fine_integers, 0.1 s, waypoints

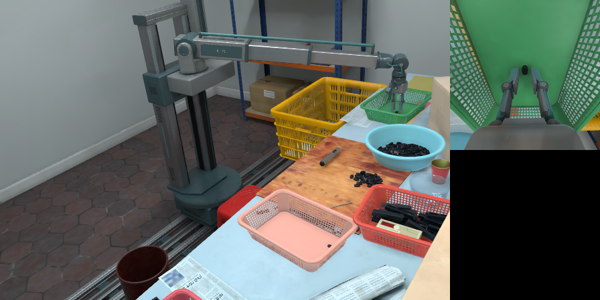R 965 464 752, 0 0 -100, -100 6 0, 24. Base. Camera 1670 -1429 1629, -63 61 -47, 74 66 -12
96462,46443,75238,-21564,22826,-54,2393,0,0,0

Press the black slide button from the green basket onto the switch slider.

96507,46311,74031,-21754,22645,-54,2393,0,-55,1
